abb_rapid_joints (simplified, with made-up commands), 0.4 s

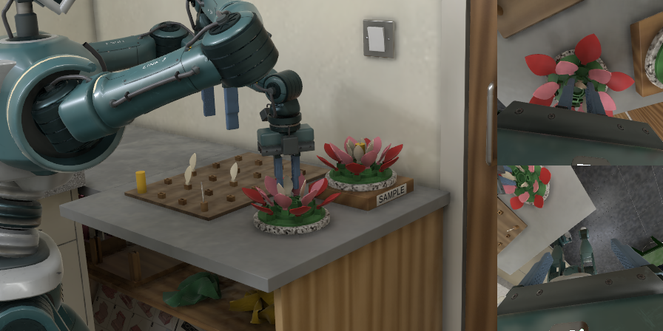R joints 116 45 -86 124 -62 98 -99, 321 -145 1148, 0 0 -100, 0 -100 0, 110. L joints 95 11 -109 74 -81 76 -40, 521 37 938, 1 3 -100, 98 -18 1, 22. Torso joints 426. Base. Camera -133 -1489 1472, 34 90 -28, 93 -37 -6
T_ROB_R: MoveAbsJ [116.2,45.1,-86.1,123.5,-61.9,97.9,-98.8], v10, fine, tool0;
T_ROB_R: g_MoveTo 110.0;
T_ROB_L: MoveAbsJ [95.2,11.4,-108.9,73.7,-81.3,75.8,-40.0], v10, fine, tool0;
T_ROB_L: g_MoveTo 22.1;
Set_torso [425.9];
Set_base [0.0,0.0,0.0];

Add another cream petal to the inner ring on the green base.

T_ROB_L: MoveAbsJ [95.1,11.4,-108.9,73.7,-81.4,75.7,-39.9], v10, fine, tool0;
T_ROB_L: g_MoveTo 37.1;
